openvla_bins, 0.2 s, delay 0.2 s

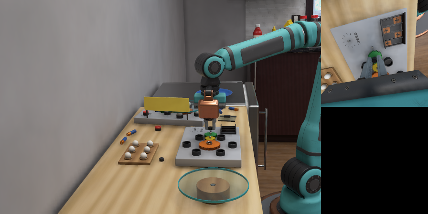R 182 69 1384, 5 96 28, 98 0 -18, 15. Camera 1392, -6 -96 -28

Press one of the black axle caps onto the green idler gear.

128 129 128 128 128 128 0
